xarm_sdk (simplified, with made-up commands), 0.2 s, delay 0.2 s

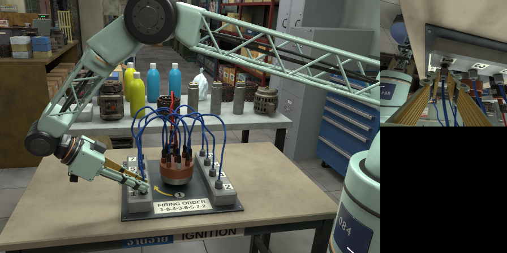R 670 -344 101, -80 -13 -59, 15 -99 2, 20. Base. Camera 675 586 655, -17 -92 -35, -99 17 3
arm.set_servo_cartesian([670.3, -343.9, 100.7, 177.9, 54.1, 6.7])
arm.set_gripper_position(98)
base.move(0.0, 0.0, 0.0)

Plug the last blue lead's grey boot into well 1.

arm.set_servo_cartesian([666.9, -345.4, 80.3, 177.7, 52.7, 6.6])
arm.set_gripper_position(0)
base.move(0.1, -0.1, 0.0)
